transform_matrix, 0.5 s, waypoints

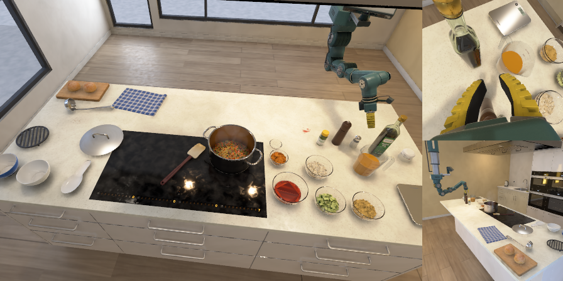R 573 112 1116, 37 36 -86, 91 -31 26, 31. Base. Camera 1558 -604 1985, -66 -8 -75, -13 99 1
matrix: 0.173 0.914 0.367 0.573 0.881 -0.310 0.356 0.112 0.439 0.261 -0.859 1.116; gripper: 0.031
base: 0.000 0.000 0.000

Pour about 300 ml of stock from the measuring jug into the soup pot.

matrix: 0.430 0.827 0.363 0.651 0.703 -0.559 0.440 0.163 0.567 0.066 -0.821 1.098; gripper: 0.030
